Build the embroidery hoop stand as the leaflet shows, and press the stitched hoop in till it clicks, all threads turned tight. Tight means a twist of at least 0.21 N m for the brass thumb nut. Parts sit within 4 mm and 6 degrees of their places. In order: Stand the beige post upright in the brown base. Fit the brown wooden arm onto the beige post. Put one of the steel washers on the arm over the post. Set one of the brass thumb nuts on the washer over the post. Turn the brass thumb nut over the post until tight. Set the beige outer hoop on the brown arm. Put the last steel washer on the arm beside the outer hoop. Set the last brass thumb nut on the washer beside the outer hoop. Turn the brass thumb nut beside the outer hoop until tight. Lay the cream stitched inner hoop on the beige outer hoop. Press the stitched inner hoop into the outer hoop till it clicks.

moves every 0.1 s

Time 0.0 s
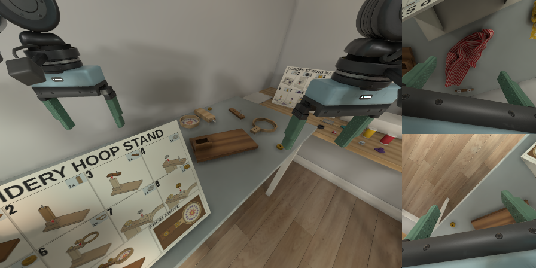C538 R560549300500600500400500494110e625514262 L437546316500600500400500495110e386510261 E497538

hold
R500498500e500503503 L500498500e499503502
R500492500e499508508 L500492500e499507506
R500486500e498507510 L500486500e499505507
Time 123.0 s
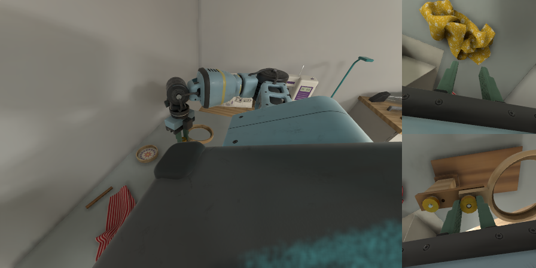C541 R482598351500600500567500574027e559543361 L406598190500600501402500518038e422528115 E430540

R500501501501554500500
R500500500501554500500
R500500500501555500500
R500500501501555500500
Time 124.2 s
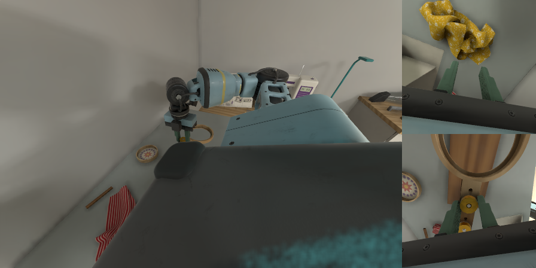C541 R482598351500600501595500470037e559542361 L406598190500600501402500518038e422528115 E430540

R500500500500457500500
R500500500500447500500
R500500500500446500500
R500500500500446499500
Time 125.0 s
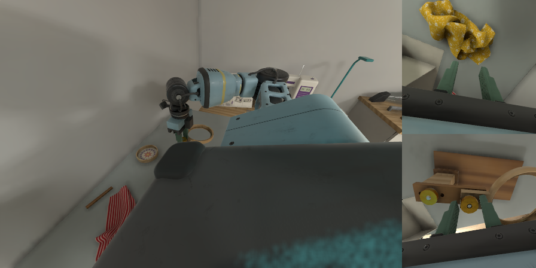C541 R482598351500600501529499596038e559542361 L406598190500600501402500518038e422528115 E430540

R500500500500445500500
R500500500500445500500
R500500500500446499500
R500500500500446499500e499503501
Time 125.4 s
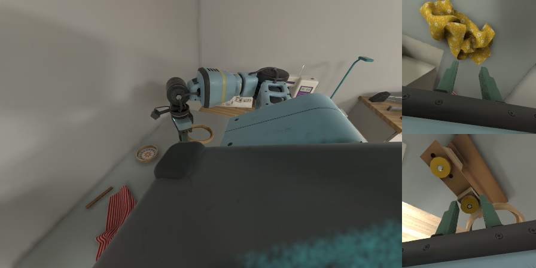C541 R482598351500600501450499586038e559542360 L406598190500600501402500518038e422528115 E430540

R500500500500446500500
R500500500500446500500
R500500500500445499500
R500500500500445499500
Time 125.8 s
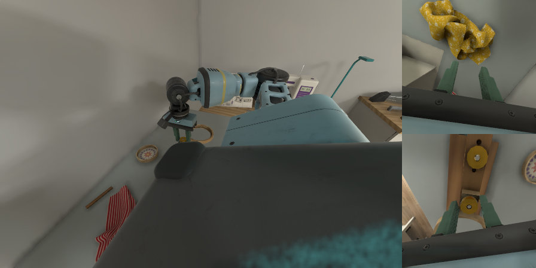C541 R482598351500600501403500523038e559542360 L406598190500600501402500518038e422528115 E430540

R500500500500446500500
R500500500500446500500
R500500500500445499500
R500500500500446499500
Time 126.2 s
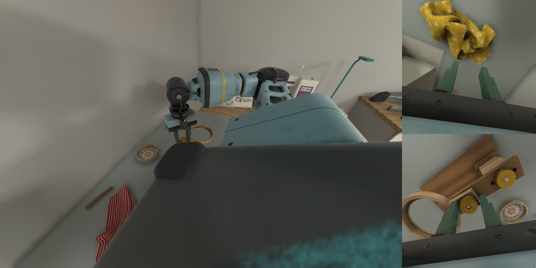C541 R482598351500600501417500445038e559542360 L406598190500600501402500518038e422528115 E430540

R500500500500445499500
R500500500500446500500e500503501
R500500500500453500476
R500500500500490500500
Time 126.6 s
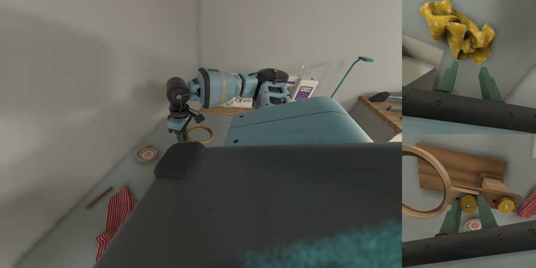C541 R482598351499600501471501404028e559543361 L406598190500600501402500518038e422528115 E430540

R500501500500531500500
R500501500500551500500
R500501500500555500500
R500501500500555501500
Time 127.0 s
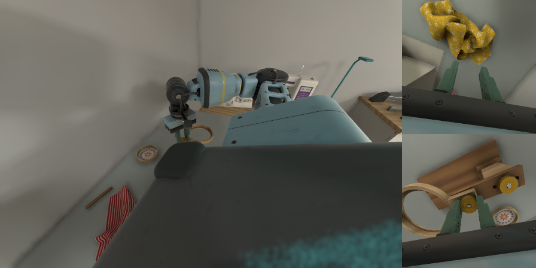C541 R482598351500600500415500447027e559543361 L406598190500600501402500518038e422528115 E430540

R500501501501555501500
R500501500501556501500
R499501500500555500500
R499501500500555501500
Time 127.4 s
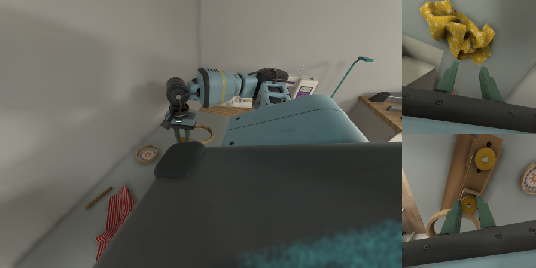C541 R482598351500600500404500527027e559542361 L406598190500600501402500518038e422528115 E430540

R499501500500554501500
R500501500501554501500
R499501500501555501500e501503501
R499501501501555501500
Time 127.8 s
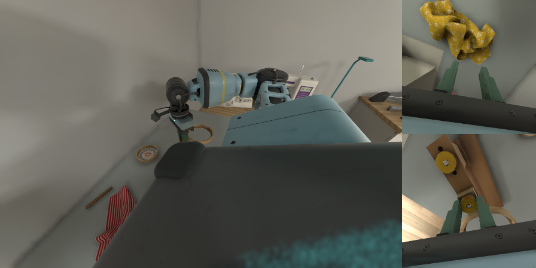C541 R482598351501600500453500588027e559542361 L406598190500600501402500518038e422528115 E430540

R499501501501555501500
R499501501501555501500
R500501501501554501500
R500501501501554501500
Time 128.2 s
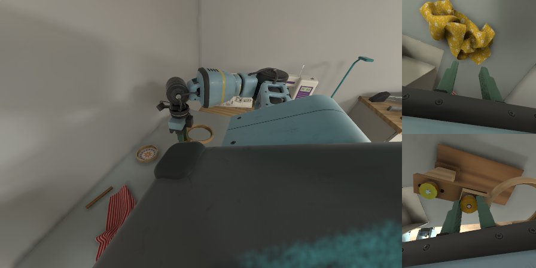C541 R482598351500600500532500595027e559542361 L406598190500600501402500518038e422528115 E430540

R500501501502554501500
R500501500502555500500
R500501500501555500500
R500501501501554500500
